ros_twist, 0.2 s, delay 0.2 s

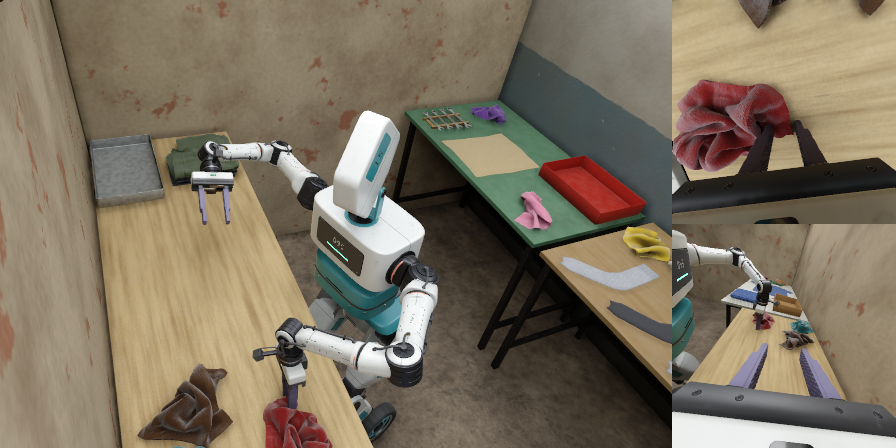R 366 -327 1074, 41 85 -33, 91 -39 14, 59. L 444 186 816, 5 14 -99, -33 -93 -15, 39. Base. Camera 939 748 2134, -54 -53 -66, -76 64 11

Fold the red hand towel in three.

right_twist: {linear: {x: 0.000, y: 0.000, z: 0.000}, angular: {x: 0.00, y: 0.00, z: 0.00}}
right_gripper: {position: 0.060}
left_twist: {linear: {x: 0.004, y: 0.013, z: 0.000}, angular: {x: -0.01, y: 0.00, z: 0.00}}
left_gripper: {position: 0.029}
cmd_vel: {linear: {x: 0.000, y: 0.000}, angular: {z: 0.00}}
